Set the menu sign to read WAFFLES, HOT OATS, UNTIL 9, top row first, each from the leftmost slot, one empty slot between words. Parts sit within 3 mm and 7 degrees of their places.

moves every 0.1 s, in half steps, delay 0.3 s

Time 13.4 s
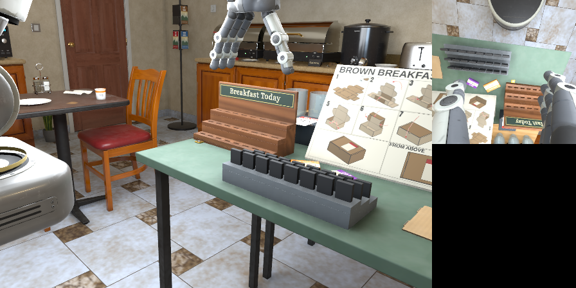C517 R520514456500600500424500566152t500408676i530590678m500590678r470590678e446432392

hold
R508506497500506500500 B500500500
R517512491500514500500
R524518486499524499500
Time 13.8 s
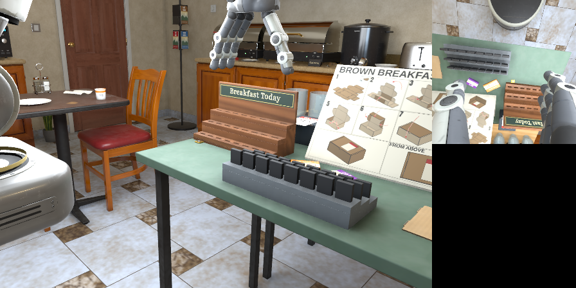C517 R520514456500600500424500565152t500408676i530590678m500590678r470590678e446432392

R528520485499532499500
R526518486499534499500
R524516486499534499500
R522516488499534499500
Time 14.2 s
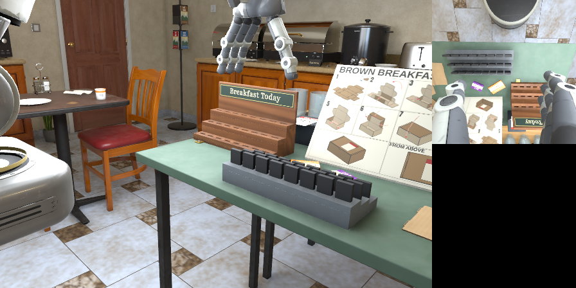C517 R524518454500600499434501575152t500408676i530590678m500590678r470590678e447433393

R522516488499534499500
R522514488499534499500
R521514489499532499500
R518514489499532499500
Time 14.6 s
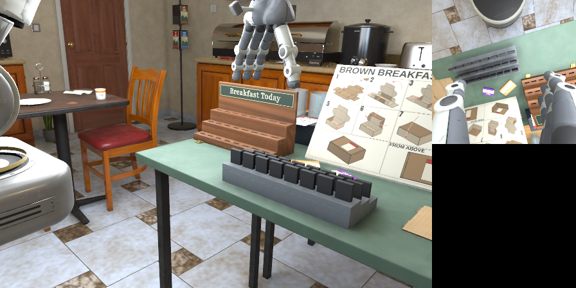C517 R529521451501600498457502590152t500408676i530590678m500590678r470590678e450435394

R518514489499534499500
R517514491499534499500
R518516492497534500500
R518514492497534500500
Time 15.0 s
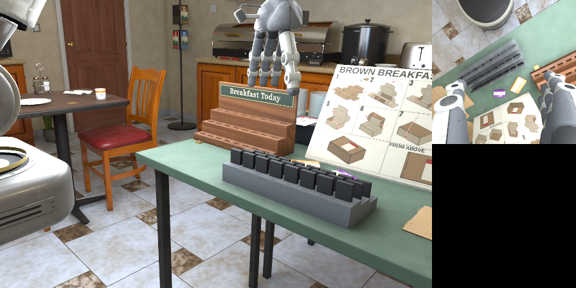C517 R534525448501600496482504598152t500408676i530590678m500590678r470590678e453436396

R518514489499532499500
R517516488500532500500
R518516489499534501500
R519518491497534500500
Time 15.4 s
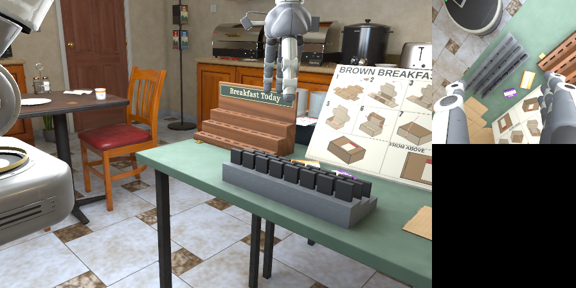C517 R537528447500600495506505600152t500408676i530590678m500590678r470590678e456439399

R517520491499534499500
R517520488500534500500
R519524488499532501500
R519528488499532501500
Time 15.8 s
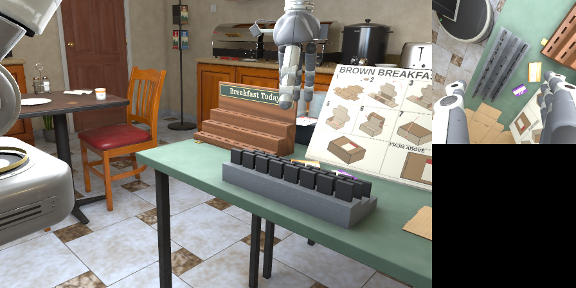C517 R542532444498600494535507593152t500408676i530590678m500590678r470590678e459441401

R515532490499532501500
R512540490499528499500
R511550491499522499500
R505546494500512500500
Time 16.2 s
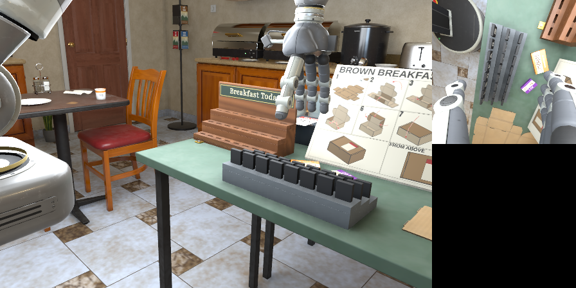C517 R546538442495600494558508581152t500408676i530590678m500590678r470590678e463445403

R498538496
R497522497
R500508500
R500502500
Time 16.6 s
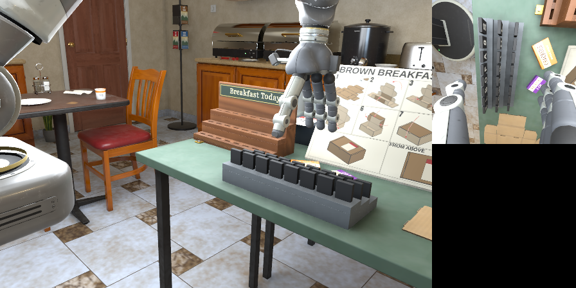C517 R548548440494600494569509572152t500408676i530590678m500590678r470590678e466448405

hold
hold
hold
R497508494t500502501i500499500m500499500r500499500
R495520487t500511504i500494502m500494502r500494502
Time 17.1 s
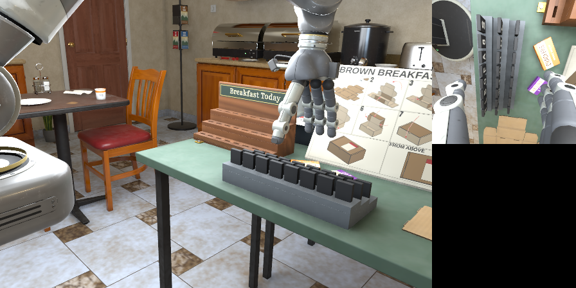C517 R547550440494600494569509572152t500408676i530590678m500590678r470590678e467448405

R492540479t500503501i500499500m500499500r500499500
R489558473t500512504i500494502m500494502r500494502
R492576479t500498498i500500499m500500499r500500499
R497588489500502500500t500504501i500497501m500497501r500497501
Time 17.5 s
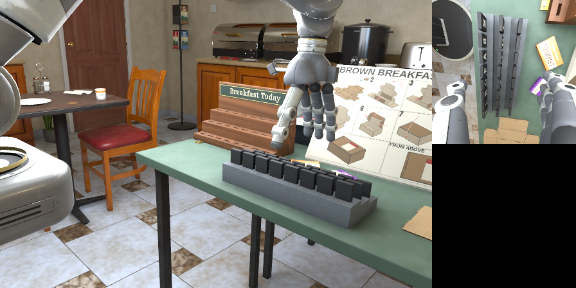C517 R547553438494600494569508572152t500412678i530588679m500588679r470588679e467448405

R498578496t500495497i500501499m500501499r500501499
R500556497t500503501i500498501m500498501r500498501
R499530499t500495498i500503499m500503499r500503499
R500514500t500504501i500498500m500498500r500498500
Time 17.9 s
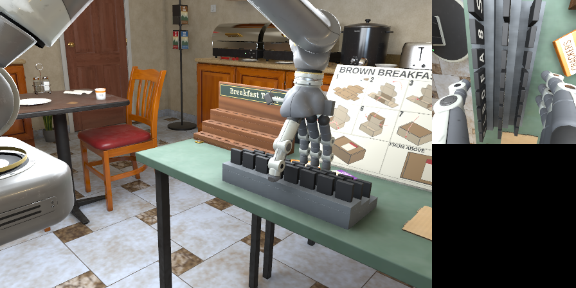C517 R545571434493600493569509571147t500415678i530585679m500585679r470585679e470451406

R500504500t500511502i500495501m500495501r500495501
Rt500513504i500493502m500493502r500493502
Rt500495498i500503499m500503499r500503499
Rt500490496i500505498m500505498r500505498
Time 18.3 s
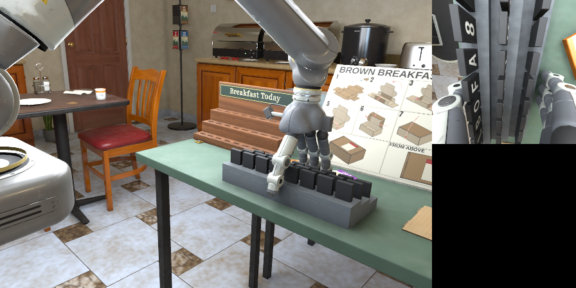C517 R545577434494600494569509571147t500415678i530585679m500585679r470585679e473454407

R503502503t500492497i500502498m500502498r500502498
R501504501t500497498i500498499m500498499r500498499
R501506501
R501506501i500496500m500496500r500496500
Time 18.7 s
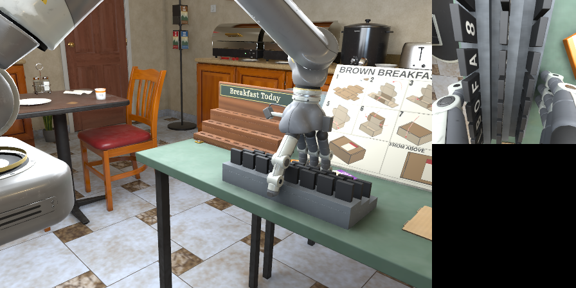C517 R545577434494600494570509571149t500413677i530585679m500585679r470585679e473454407

R500506500i500496500m500496500r500496500
Ri500496500m500496500r500496500
Ri500496500m500496500r500496500
Ri500496500m500496500r500496500
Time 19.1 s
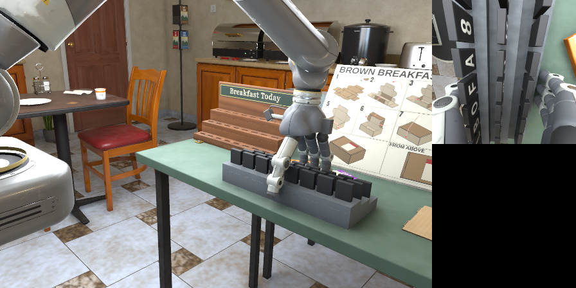C517 R546578434494600494569509571146t500412676i530580679m500580679r470580679e473455407

Ri500496500m500496500r500496500
Ri500496500m500496500r500496500
Ri500496500m500496500r500496500
Ri500496500m500496500r500496500
Rt500504501i500501500m500501500r500501500
Rt500516504i500496501m500496501r500496501
Rt500527506i500490502m500490502r500490502
Rt500533505i500483502m500483502r500484502
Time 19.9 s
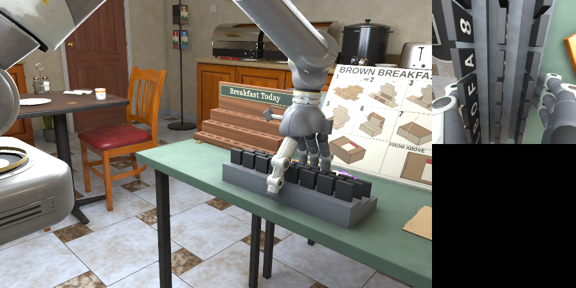C517 R546579434494600494569508571140t500410675i530573678m500573678r470573678e473455407

Ri500483502r500483502
Rt500529504i500481502m500481502r500481502
Ri500480502m500480502r500480502
hold
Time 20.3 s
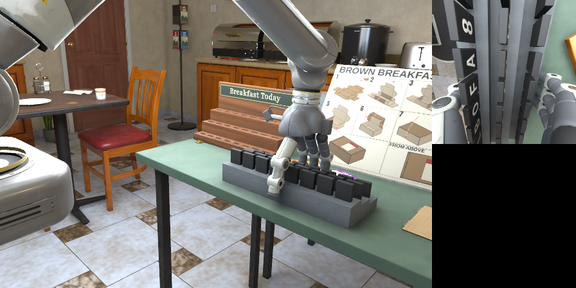C517 R545579434494600494570508571133t500418676i530574678m500574678r470574678e473455407

hold
R503498503
R501496501
R499490499
R494482495499504501500
R484474485499510501500
R478468477499514501500
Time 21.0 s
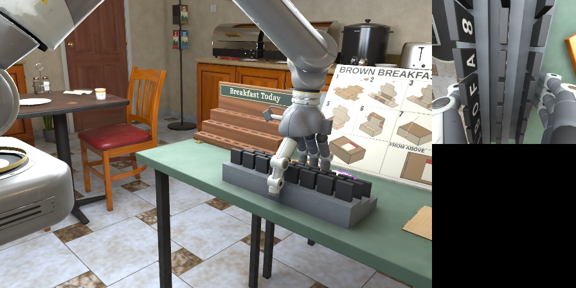C517 R545579434495600495570508571132t500418676i530574678m500574678r470574678e473454407

R476470475500518500500
R475478474499524501500t500529503i500484501m500484501r500484501
R475474474497530503500
R476476475499534501500
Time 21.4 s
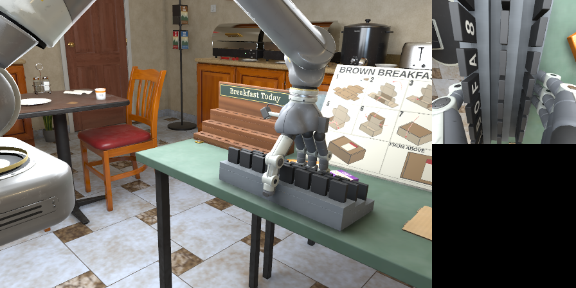C517 R542576431494600495574508567130t500419676i530573679m500573679r470573679e470451405

R482484481499534501500
R487490488499534501500
R494490495499534501500
R497488497500534503500
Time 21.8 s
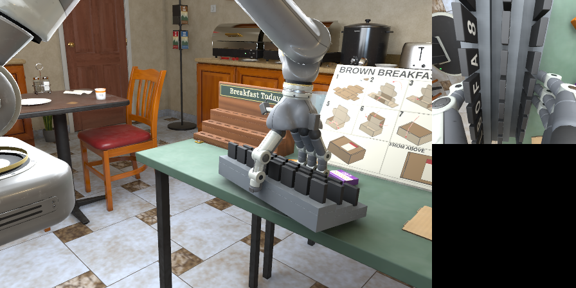C517 R537573425493600496587508548130t500421676i530574678m500574678r470574678e465446403

R500488497500534503500
R500490500500534500500
R500490500500534500500
R499488499501534501500
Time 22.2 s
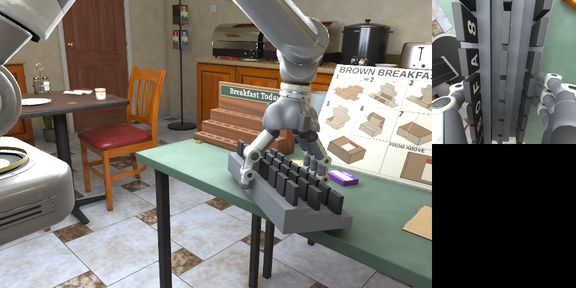C517 R535573423491600498597509523130t500421676i530574678m500574678r470574678e464446403

R500488497500534500500
R499488499500536500500
R497488500501534501500
R499490499501534501500
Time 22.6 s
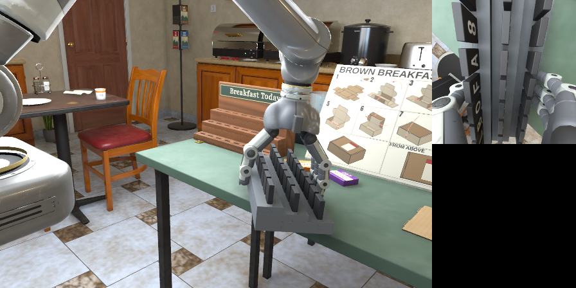C517 R535573424491600500600509499130t500421676i530574678m500574678r470574678e464446405

R500490497500534500500
R500488500500534500500
R499488501501534501500
R499488499501534501500
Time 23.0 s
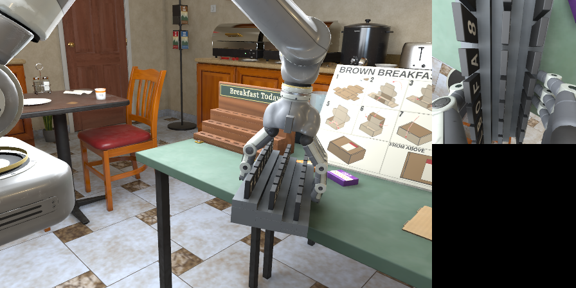C517 R535573423492600503595509471130t500421676i530574678m500574678r470574678e462446406

R499490499501534501500
R499488499500534500500
R499488499500536500500
R499488499501536501500
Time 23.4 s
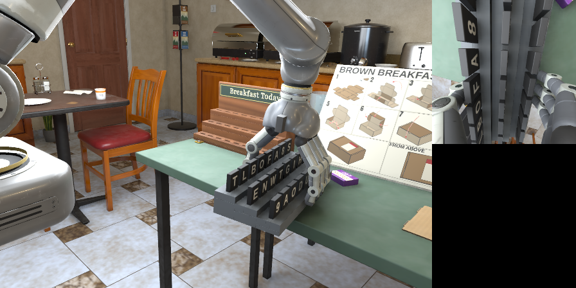C517 R535573423493600505584509446130t500421676i530574678m500574678r470574678e461446407

R499490499501534501500e491502513
R500490497500534500500e489502515
R497488500501534499500e490498507
R499488499501534499500e492498506
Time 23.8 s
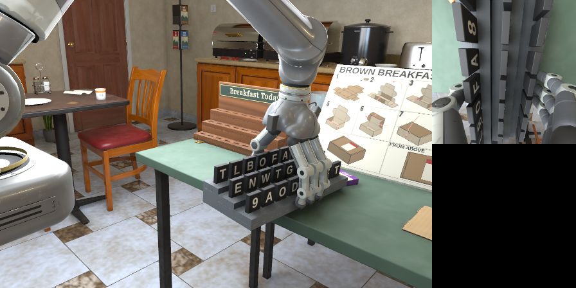C517 R535573423494600507563509423130t500421676i530574678m500574678r470574678e460446409

R497488497503534500500e492500506
R499488499501534501500e492500506
R499488499500534500500e492500506
R499488499501534499500e490498507
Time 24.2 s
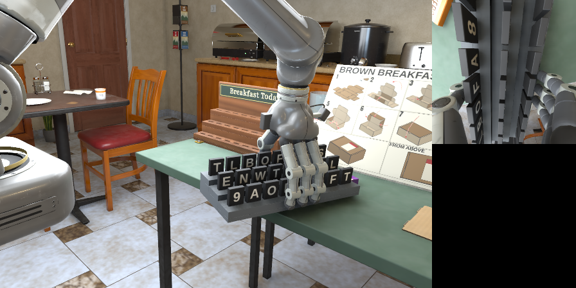C517 R535573423496600508542509410130t500421676i530574678m500574678r470574678e457446413

R499488499501534499500e490498507
R497488500501534499500e490500507
R499490499501534499500e489500509
R499488499501534499500e490502510
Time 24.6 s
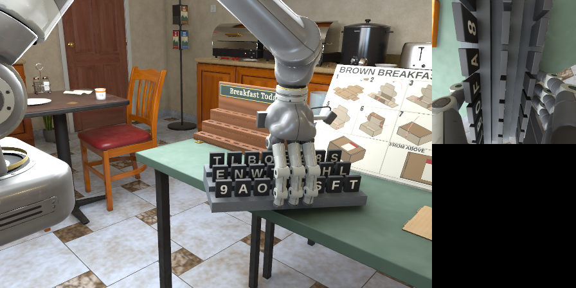C517 R535573423499600509512509401130t500421676i530574678m500574678r470574678e455447415

R499488499500534500500e490502510
R497488500500534500500e490502510
R500490503501534499500e492504512
R507488507501534499500e492508514
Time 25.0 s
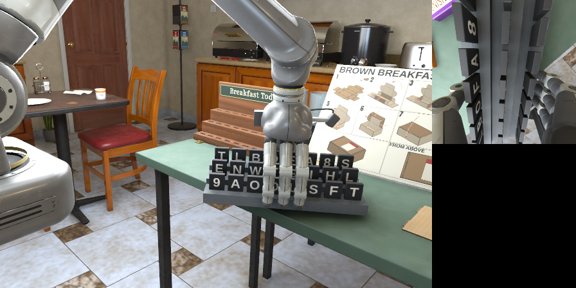C517 R535573423501600509485509402130t500421676i530574678m500574678r470574678e453447418

R515488514501534499500e496514519
R519488521501534499500e499518524
R524492525500532497500e504522525
R525496526500526497500e506526522
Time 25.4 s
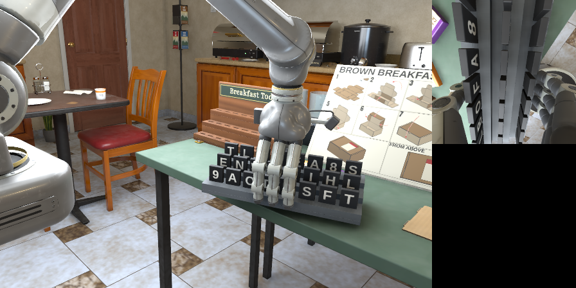C517 R536573424503600508458509409130t500421676i530574678m500574678r470574678e451449422

R525498526501520499500e509526519
R522500523501516499500e512522517
R515502516501510499500e510516512
R509502511503506497500e507512507
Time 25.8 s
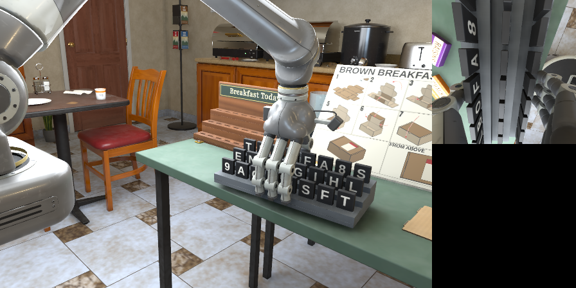C517 R541574430505600507437508423130t500421676i530574678m500574678r470574678e452455429

R504500504e504506501
R501500501t500526503i500481502m500481502r500481502e504500498
R501502501503500497500e503498497
R499502501e503496494
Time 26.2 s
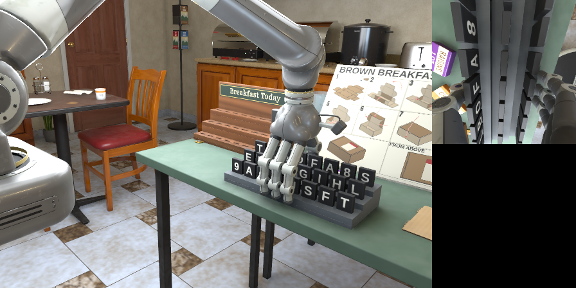C517 R545577434505600506430508429130t500422676i530575678m500575678r470575678e455461433

R499502501e501494493
Re501492493
hold
hold
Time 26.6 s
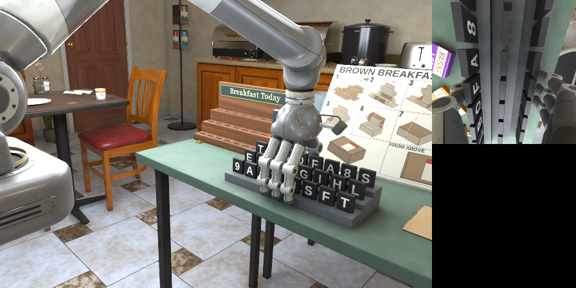C517 R545577434504600505430506429130t500422676i530575678m500575678r470575678e455462433

R500512500505502494500t500514503i500490502m500490502r500490502
Rt500501500i500499500m500499500r500499500
Rt500499500i500501500m500501500r500501500
Rt500498500i500503500m500503500r500503500
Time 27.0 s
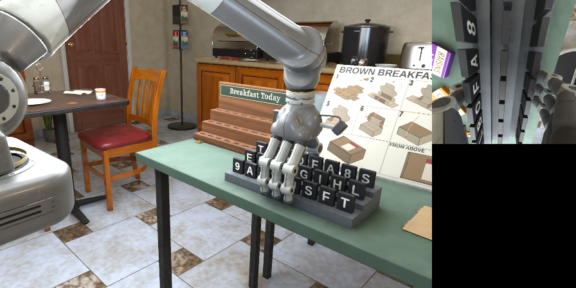C517 R545577434504600504430505429130t500421676i530575678m500575678r470575678e455462434

R500504500t500497501i500503501m500503501r500503501
R499498501t500494501i500506501m500506501r500505501
R499494499t500491501i500513501m500512501r500512501
R499488499i500511500m500510500r500510500
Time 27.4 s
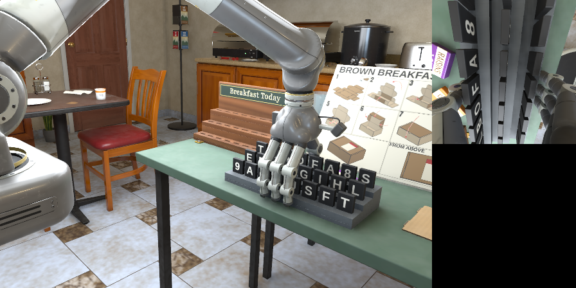C517 R545578434506600505430508429136t500419676i530577677m500577677r470578677e455462433

R500478500t500494499i500506500r500507500
R500468500m500501500
R500456500
R501444499
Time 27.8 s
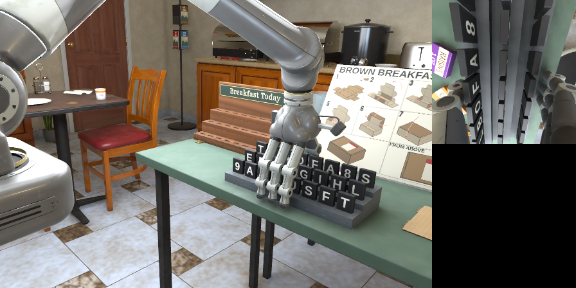C517 R545577434506600506430509429152t500409677i530590678m500589678r470589678e454461433

R501434499501500499500
R498426496503500497500
R499426475510500493500
R501432452516500485500
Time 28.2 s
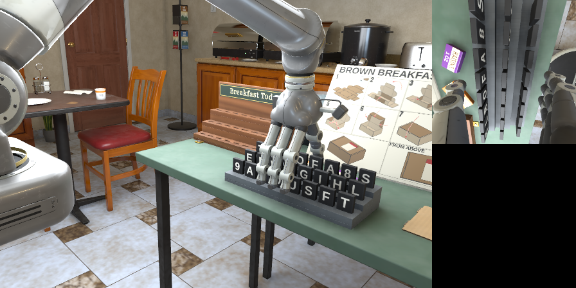C517 R545567434507600506430509429152t500407676i530591678m500591678r470591678e451456430

R501446435518500484500
R500462429516500482500
R502478442512500487500
R501486460505500494500
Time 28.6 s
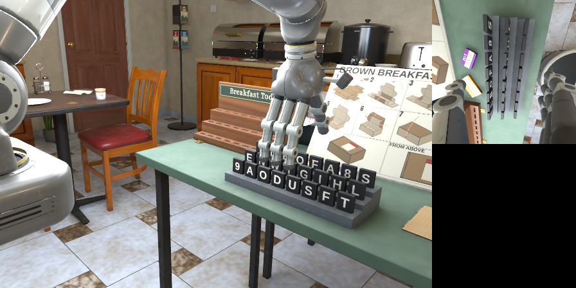C517 R546553430512599512430517430152t500407676i530591678m500591678r470591678e445446421

R502494480501500499500
R500498492
hold
hold
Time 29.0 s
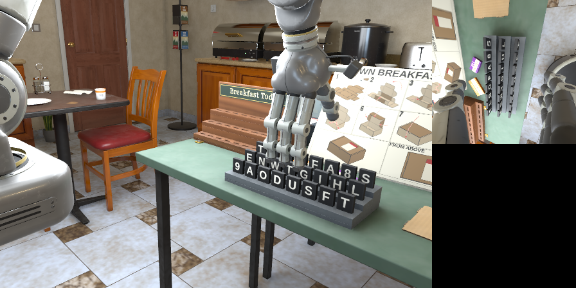C517 R546545416523595523434532433152t500407676i530591678m500591678r470591678e442437409

hold
hold
hold
Ri500506498r500505498
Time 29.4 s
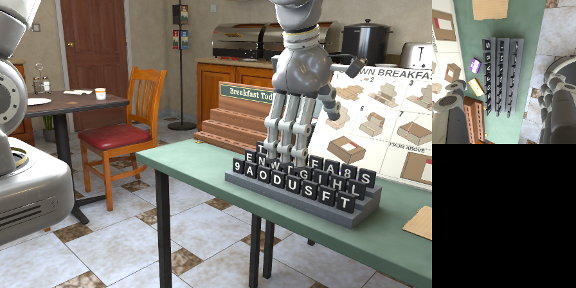C517 R546545415523595523433532433152t500407676i530591678m500591678r470591678e442437408

Ri500517492r500517492
Ri500517491r500517491
Ri500526483r500525484
Ri500520486r500518487
Rr500514490
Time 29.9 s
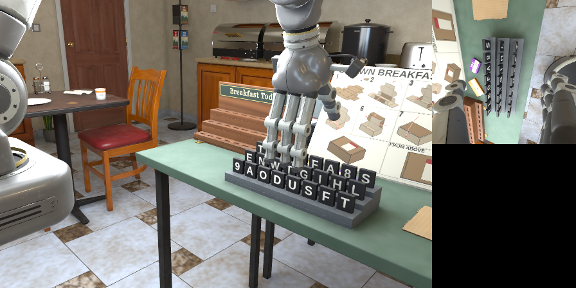C517 R546545415523595523433532433152t500407676i530601674m500591678r470601674e442437408

Ri500506494r500508493
Rr500504496
Rt500501500m500501498
Rt500492495m500493502
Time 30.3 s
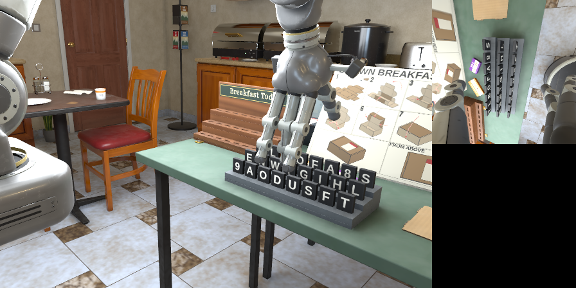C517 R546545415523595523433532433152t500407675i530622660m500591678r470622660e442437408

Rt500508503m500484505
Rt500524509m500484505
Rt500524509m500484504
Rt500525507m500484503
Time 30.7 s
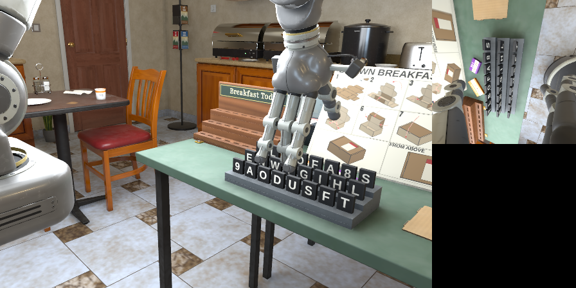C517 R546545415523595523433532433152t500406675i530619662m500589678r470620661e442437408

Rt500522505m500484503
Rt500519503m500484502
Rt500516502m500484501
Rt500512501m500484501
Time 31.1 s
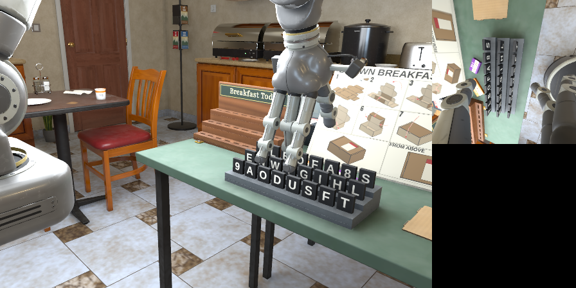C517 R546545415523595523433532433115t500429683i530619662m500567684r470620661e442437408

Rt500510500m500484500
Rt500509499m500484499
Rt500509499
R499500501t500530493i500505496m500471493
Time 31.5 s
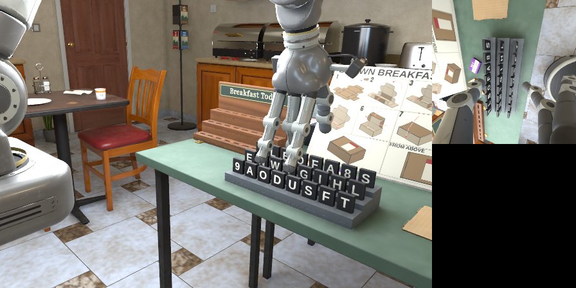C517 R546545415523595523433532433079t500447686i530619662m500549686r470620661e442437408

R496502510t500522492m500484493
R489504523t500515493m500490494
R480508545t500506494i500504496
R473512565
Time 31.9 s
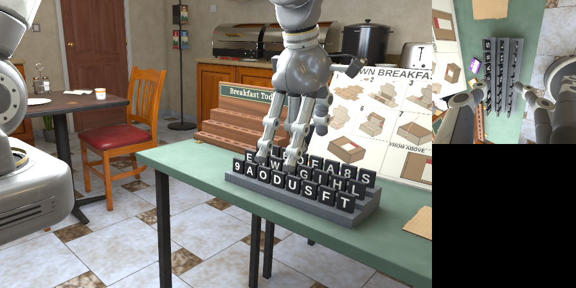C517 R546545415523595523433532433038t500465683i530620661m500526682r470620661e441437408

R466520580
R462528588500498500500i500504496
R465540579
R471550563
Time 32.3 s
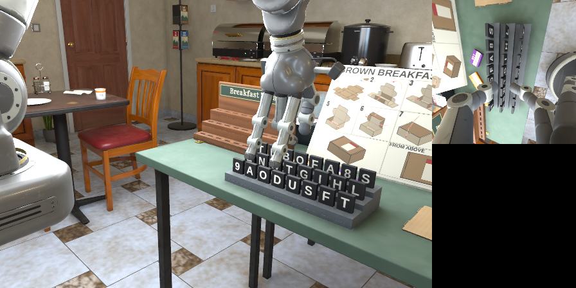C517 R542547425523595523433532433023t500475677i530622659m500522678r470620661e438437411

R484548537
R495540512
R500524500
R500510500
